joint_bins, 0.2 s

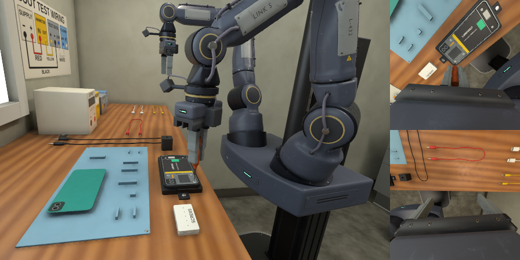R joints -5 -1 -13 91 -20 88 -8, 362 -361 1070, 0 0 -100, 0 -100 0, 110. L joints -56 27 -53 112 2 53 130, 395 165 904, 0 0 -100, -82 -58 1, 13. Torso joints 437. Camera 550 571 1085, -33 -90 -27, -94 32 7

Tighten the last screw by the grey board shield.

128 128 128 128 128 128 128 255 113 140 104 128 149 129 197 1 128
